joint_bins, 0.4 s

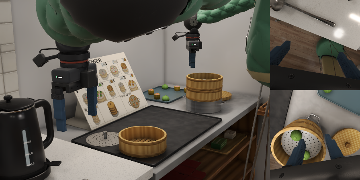R joints 46 90 -68 111 82 -69 -5, 552 -638 209, 0 0 -100, 46 -89 0, 46. L joints 40 83 -57 136 74 -82 52, 483 407 264, 0 0 -100, 0 -100 0, 110. Torso joints 944. Base. Camera 2 1055 529, 44 -86 -25, -89 -45 -1

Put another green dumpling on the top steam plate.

149 87 119 77 125 115 90 106 127 129 128 129 127 129 128 255 129 128 128 128
